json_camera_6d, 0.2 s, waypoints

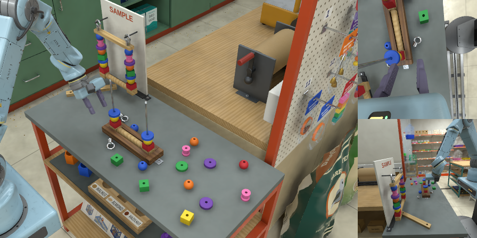R -291 -31 1303, 37 87 32, -64 50 -59, 42. Camera 963, 2 -76 -65
{"arm": {"position": [-0.291, -0.031, 1.303], "rotation": [0.671, -0.012, -0.741, -0.640, 0.496, -0.587], "gripper": 0.042}}

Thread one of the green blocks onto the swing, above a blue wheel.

{"arm": {"position": [-0.301, 0.010, 1.286], "rotation": [0.683, -0.046, -0.729, -0.612, 0.510, -0.605], "gripper": 0.042}}
